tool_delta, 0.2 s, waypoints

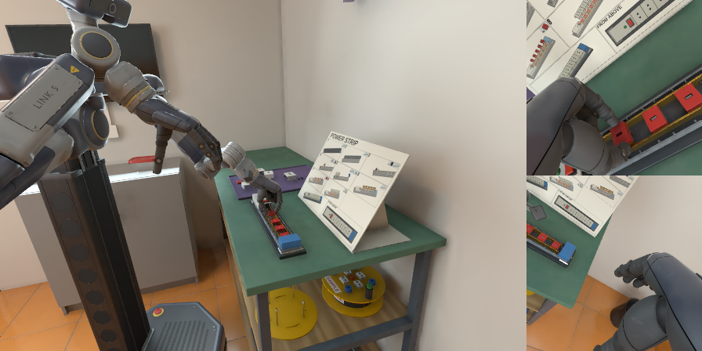R -164 141 503, 0 100 0, 98 0 18, 96, tips 15 -12 123, 21 106 124, 4 106 125, -13 107 122, -28 104 102. L 1 406 802, 0 100 1, -96 0 -27, 11, tips 16 -29 124, 15 -65 125, 7 -45 62, -10 -43 56, -22 -42 51. Base. Camera 454, -2 33 95, 100 6 0

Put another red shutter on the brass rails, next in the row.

R501500500500500501500t500500500 L500500505500500500489t501487496i502513497m500500500r500500500l501501500 B500500501
